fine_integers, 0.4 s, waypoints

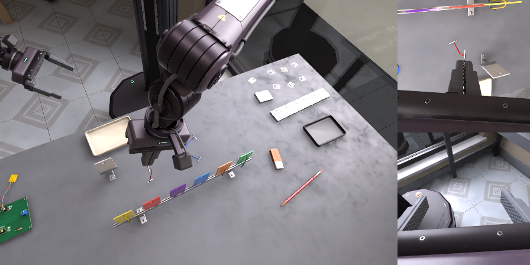R 410 -52 807, -30 80 -52, 93 36 1, 110. L 577 353 919, 22 -21 -95, 63 -71 30, 1. Camera 749 499 1410, -50 -12 -86, -38 92 9
41037,-5203,80707,-12474,-18209,-7096,11000,57743,35263,91933,26696,10156,1933,134

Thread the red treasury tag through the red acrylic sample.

41030,-5168,80703,-12466,-18213,-7109,11000,60863,36560,91407,23888,10842,3308,237
